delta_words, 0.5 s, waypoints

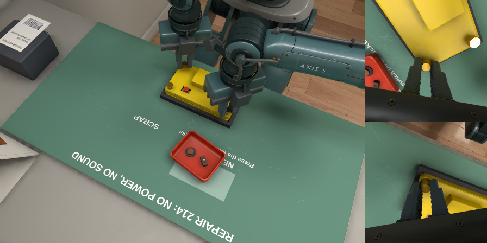R 6 558 473, 0 100 0, 99 0 13, 14. L 102 558 339, 0 100 0, 95 0 32, 15. Base. Camera 617, 0 88 48, 100 0 0

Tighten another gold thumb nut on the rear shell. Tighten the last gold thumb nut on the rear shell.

R right 0 cw 47 close 14 L right 0 cw 48 close 15 B500500500
